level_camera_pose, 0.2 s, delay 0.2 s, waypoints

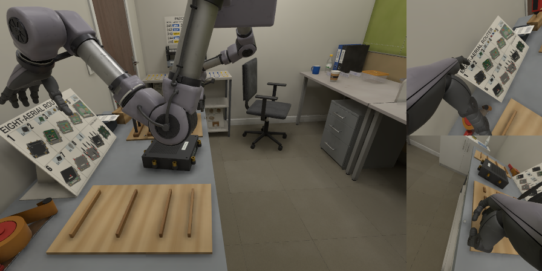R -19 465 1184, 13 99 1, -26 4 -96, 6, tips 15 31 108, 22 62 110, 5 43 74, -11 40 66, -27 38 59. L -410 196 522, 0 100 0, 89 0 -46, 96, tips 15 37 107, 29 -132 104, 5 -133 105, -19 -133 101, -45 -125 82. Base. Camera 1366, -2 47 88, 100 3 0
R495616546513599501474504404006t500500500i500500500m500500500r500500500l500500500 L398549380500600500589500454096t500500500i500500500m500500500r500500500l500500500 B500500500

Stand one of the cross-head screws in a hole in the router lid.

R498623540509600502481503402007r500500499 Li500500499
